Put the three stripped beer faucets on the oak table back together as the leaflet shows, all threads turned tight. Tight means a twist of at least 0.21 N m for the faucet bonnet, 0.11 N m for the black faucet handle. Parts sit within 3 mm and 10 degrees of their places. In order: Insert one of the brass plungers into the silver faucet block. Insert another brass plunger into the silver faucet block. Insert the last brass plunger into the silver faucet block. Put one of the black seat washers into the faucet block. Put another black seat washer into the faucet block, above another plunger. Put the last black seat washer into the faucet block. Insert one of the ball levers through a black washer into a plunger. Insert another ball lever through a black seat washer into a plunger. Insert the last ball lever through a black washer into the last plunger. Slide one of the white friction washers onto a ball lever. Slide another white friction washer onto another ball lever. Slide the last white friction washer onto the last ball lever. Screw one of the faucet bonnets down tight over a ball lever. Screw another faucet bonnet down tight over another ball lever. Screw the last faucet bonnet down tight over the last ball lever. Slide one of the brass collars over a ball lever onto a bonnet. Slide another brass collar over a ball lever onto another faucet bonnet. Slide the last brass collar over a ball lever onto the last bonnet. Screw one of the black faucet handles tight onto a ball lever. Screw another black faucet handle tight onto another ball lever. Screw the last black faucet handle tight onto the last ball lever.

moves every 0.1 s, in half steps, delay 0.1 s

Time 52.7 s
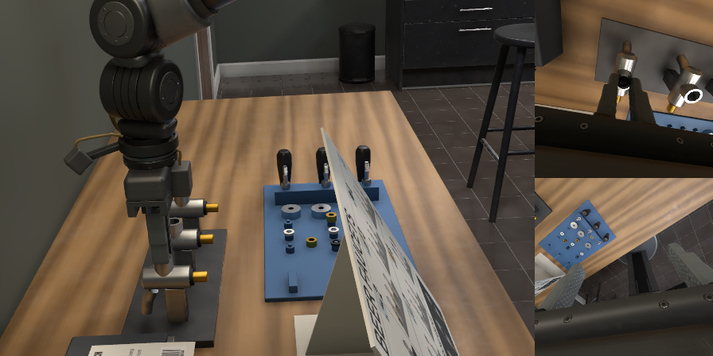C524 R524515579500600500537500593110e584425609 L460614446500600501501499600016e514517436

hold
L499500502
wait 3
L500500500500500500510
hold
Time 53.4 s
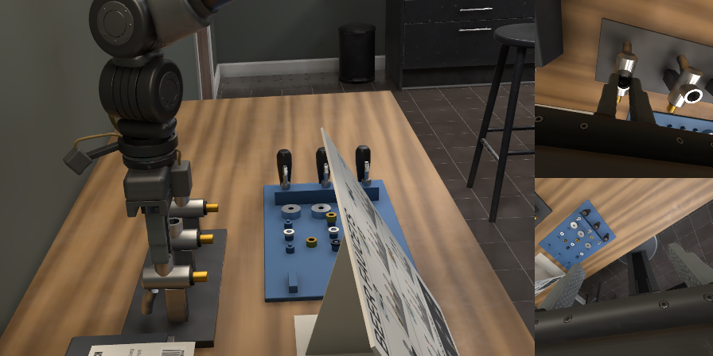C524 R524515579500600500537500593110e584425609 L460614446500600500501500600016e514517436

hold
hold
hold
hold
L503486503
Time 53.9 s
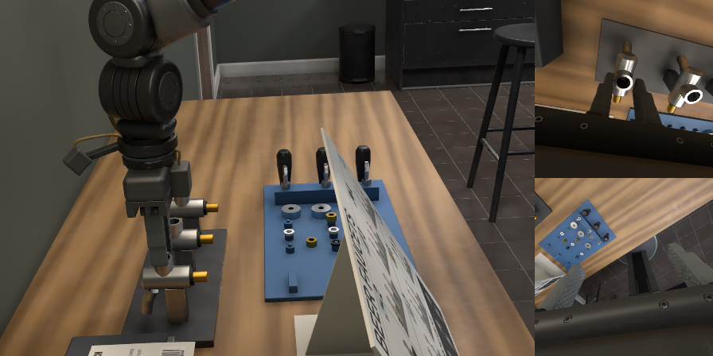C524 R524515579500600500537500593110e584425609 L460614446500600501501499600026e514517436

L510474507500502500505
L530464520500508500500
L551464537500516500500e523472461
L572472552500524500500e530476457
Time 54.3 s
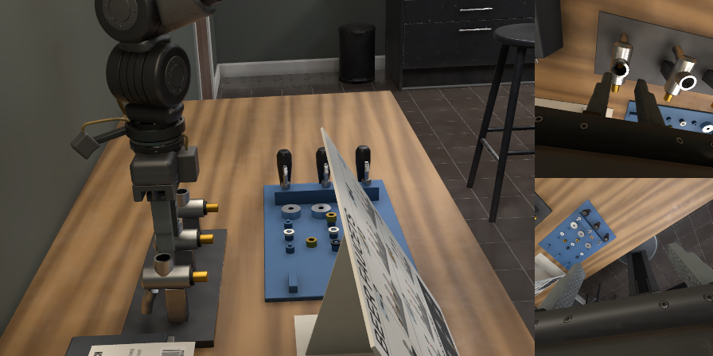C524 R524516579500600500537500593110e584425609 L464609449500600500505500600031e515515433

L585486562500528500500e528486463
L592500566500530500500e523494472
L594508567501532498500
L594516569501534498500
